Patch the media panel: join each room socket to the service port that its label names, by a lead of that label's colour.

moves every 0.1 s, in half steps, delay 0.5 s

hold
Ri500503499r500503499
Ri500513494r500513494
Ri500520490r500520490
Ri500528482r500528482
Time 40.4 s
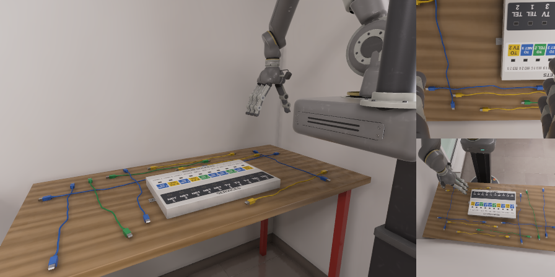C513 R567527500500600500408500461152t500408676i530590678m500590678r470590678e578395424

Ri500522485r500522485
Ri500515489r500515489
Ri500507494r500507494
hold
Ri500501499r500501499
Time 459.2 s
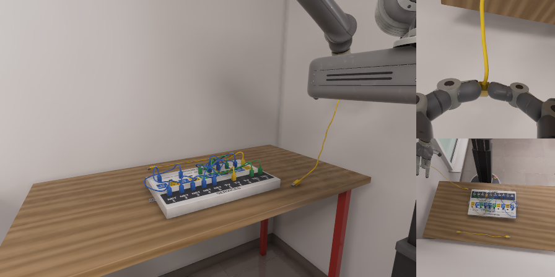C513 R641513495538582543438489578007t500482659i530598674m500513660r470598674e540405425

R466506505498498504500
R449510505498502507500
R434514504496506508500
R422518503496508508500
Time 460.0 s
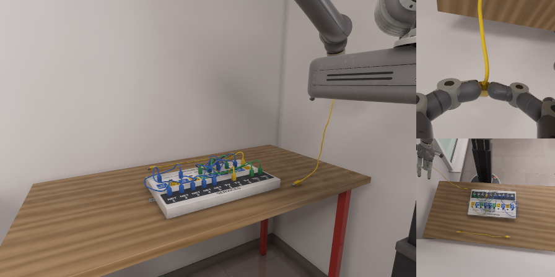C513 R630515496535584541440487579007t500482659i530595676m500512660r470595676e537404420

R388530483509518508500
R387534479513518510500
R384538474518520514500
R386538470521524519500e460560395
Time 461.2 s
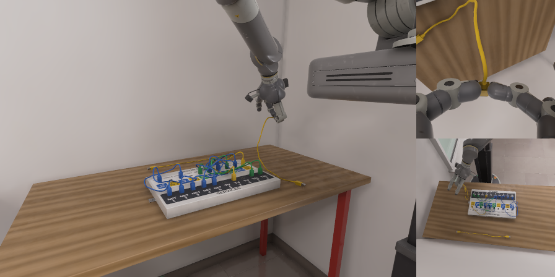C513 R563535484525583550486452586007t500482659i530595676m500512660r470595676e508436366

R452554466510534554500
R459562468508536554500
R467570469504534552500
R479576475502532546500
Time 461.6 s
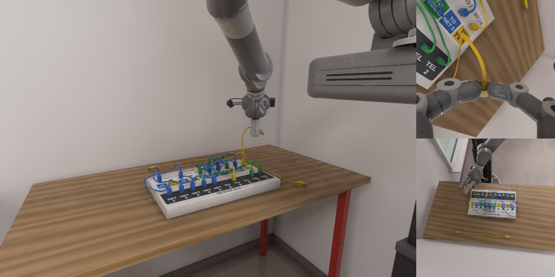C513 R544546475511579560529439574007t500482659i530595676m500512660r470595676e509447348

R488576484500528537500
R493558490498518524500
R498536497498508514500
R500516500
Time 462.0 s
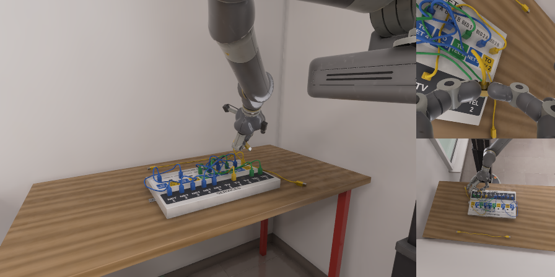C513 R533561467495576565573458554007t500482659i530595676m500512660r470595676e511461339

hold
hold
R500500500t500519486i500502500m500473482r500502500
Ri500514493r500514493
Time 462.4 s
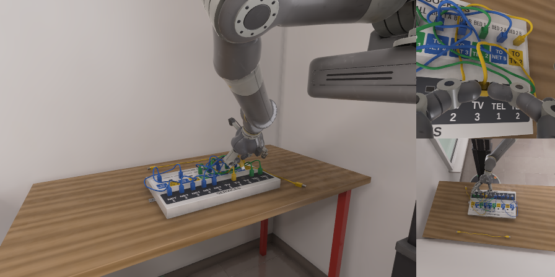C513 R531574464490575566587475542007t500482659i530595676m500512660r470595676e513472337

Ri500517491r500517491
Ri500516490r500516490
Ri500516489r500516489
Ri500515488r500515488
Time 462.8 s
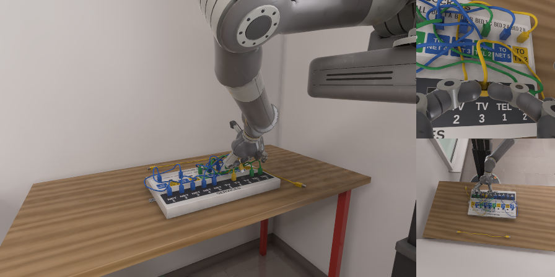C513 R531574464490575566587475542007t500482659i530596676m500513660r470596676e513473337

hold
Ri500505495r500505495
Ri500505495r500505495
hold
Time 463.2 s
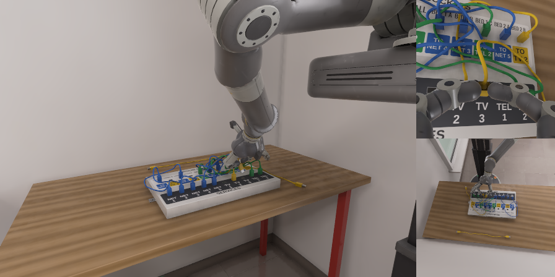C513 R531574464490575566587475542007t500482659i530615665m500512661r470615665e513473337

hold
R503502498508498504500e515528476
R506504495517494510500e548584434
R508502497517494510500e559596432
Re534550462
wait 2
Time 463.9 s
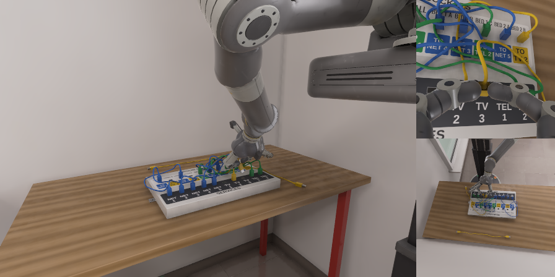C513 R531574464488573567587475542007t500482659i530624658m500512661r470624657e514475336

hold
hold
R496478505488500497500
R494452512476500495500
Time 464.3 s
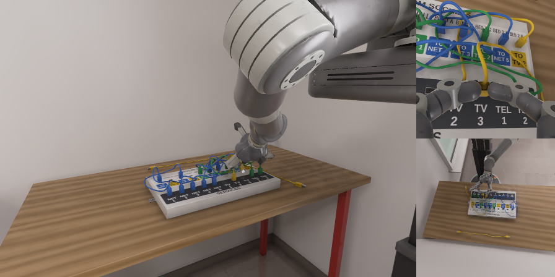C513 R532574464484567572587476542007t500482659i530624658m500512661r470624657e522487327

R494430515482500493500
R494418512493500490500
R490422510495498484500
R485434514491494477500e489372546
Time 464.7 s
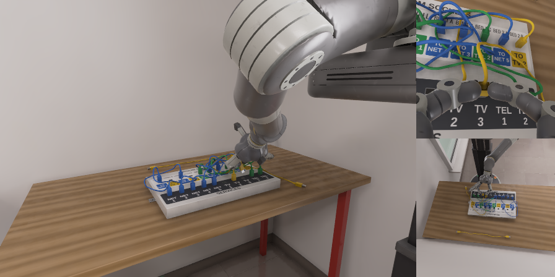C513 R532573464484570570587476543007t500482659i530624658m500512661r470624657e519483329

R483450517489492471500
R483460517489488468500
R485468516494482465500e510396557
R487476512501478462500e514428542
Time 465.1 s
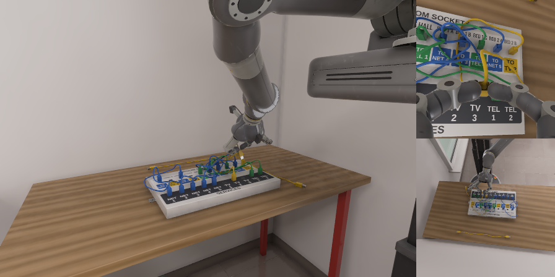C513 R530555467491577563584472547007t500482659i530624658m500512661r470624657e511457340

R489484508507478465500e512450526
R491488504507480472500e505484504
R494494502510480473500e498522474
R496496501513480473500
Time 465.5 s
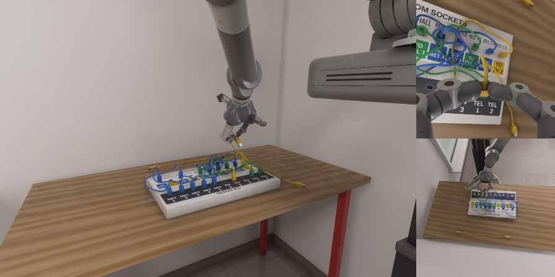C513 R527548470503582557571458556007t500482659i530624658m500512661r470624657e512431352

R497498500513482480500e503496500
R504502499512484489500e510438557
R507506502507488500500
R506504498506494505500
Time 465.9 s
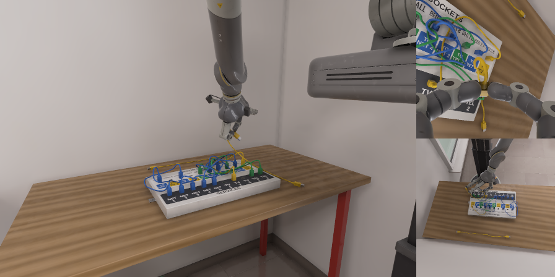C513 R525545472512576563549440563007t500482659i530624658m500512661r470624657e513427353

R500502493507496512500
R502504493505496516500
R506508495504500522500
R509512496503502525500
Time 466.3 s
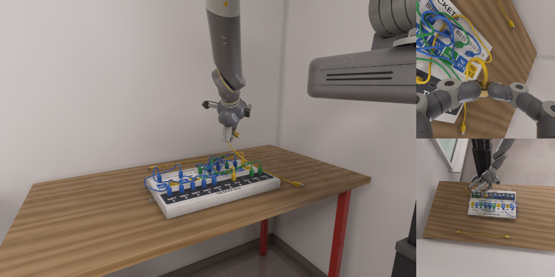C513 R526545472511570571536431563007t500482659i530624658m500512661r470624657e515419361

R508514491503504528500
R509516488503506530500
R512520489504506532500
R514526489502508533500
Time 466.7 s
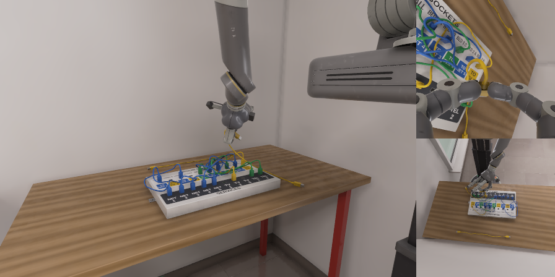C513 R526546471501567574543433560007t500482659i530624658m500513661r470624657e518411377

R512530489502510533500
R512536489502510533500
R513546488502510533500
R515556486501512534500
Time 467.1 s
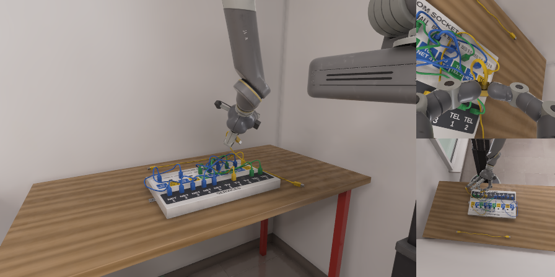C513 R528550468488564576561444556007t500482659i530624658m500513661r470624657e518412388

R512566489501512532500
R508572491502510526500
R505560494501508519500
R503540498500504510500
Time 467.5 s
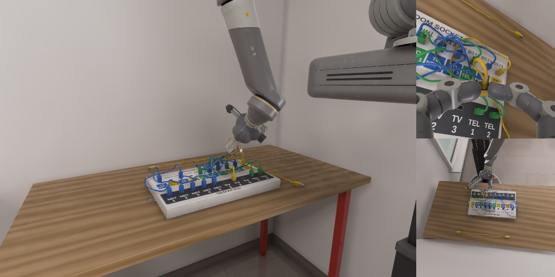C513 R530559465479558578578461549007t500482659i530624658m500513661r470624657e514424396

R502520499
hold
R500500500500500500500
hold
